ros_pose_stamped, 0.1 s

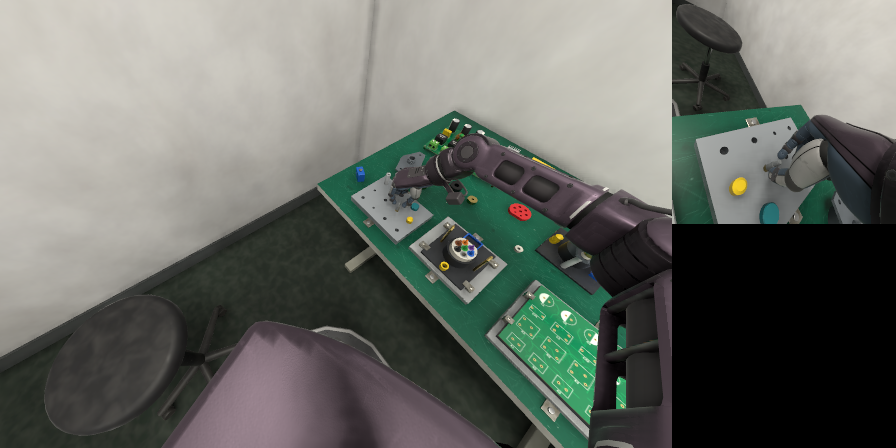R 501 75 801, 0 0 -100, -13 99 0, 6, tips 13 26 104, 13 52 105, 5 36 62, -8 34 55, -18 32 50. Base. Camera 112 34 1253, 47 28 -84, 51 -86 0
pose: {position: {x: 0.5006, y: 0.0754, z: 0.8011}, orientation: {x: -0.064, y: 0.998, z: -0.001, w: 0.001}}
gripper: {position: 0.0059}
thumb: {thumb_x: 0.0129, thumb_y: 0.0259, thumb_z: 0.1044}
index: {index_x: 0.0130, index_y: 0.0524, index_z: 0.1053}
middle: {middle_x: 0.0051, middle_y: 0.0362, middle_z: 0.0619}
ring: {ring_x: -0.0079, ring_y: 0.0337, ring_z: 0.0554}
little: {little_x: -0.0181, little_y: 0.0325, little_z: 0.0501}
base: {forward: 0.0000, left: 0.0000, turn_left: 0.000}

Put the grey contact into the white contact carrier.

pose: {position: {x: 0.5007, y: 0.0754, z: 0.8012}, orientation: {x: -0.064, y: 0.998, z: -0.001, w: 0.002}}
gripper: {position: 0.0003}
thumb: {thumb_x: 0.0119, thumb_y: 0.0299, thumb_z: 0.1044}
index: {index_x: 0.0138, index_y: 0.0491, index_z: 0.1052}
middle: {middle_x: 0.0049, middle_y: 0.0366, middle_z: 0.0616}
ring: {ring_x: -0.0080, ring_y: 0.0337, ring_z: 0.0555}
little: {little_x: -0.0180, little_y: 0.0324, little_z: 0.0501}
